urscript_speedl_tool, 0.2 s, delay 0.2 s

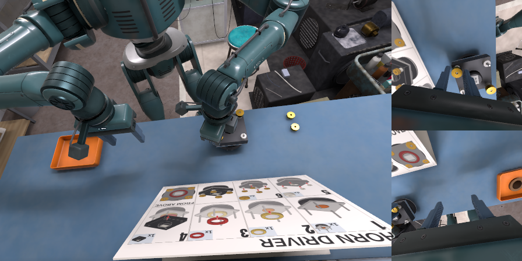R -235 423 200, -1 100 -1, -100 -1 -6, 68. L 2 497 228, 0 100 0, 41 0 91, 31. Base. Camera 587, -12 89 45, 99 13 0

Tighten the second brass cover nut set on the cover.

speedl(in_tool([0.000, 0.000, 0.000, 0.00, 0.00, 0.00]), a=5) # right
rq_move(98) # right
speedl(in_tool([0.000, -0.001, 0.004, -0.02, -0.03, -2.12]), a=5) # left
rq_move(184) # left
set_base([0.000, 0.000, 0.00])
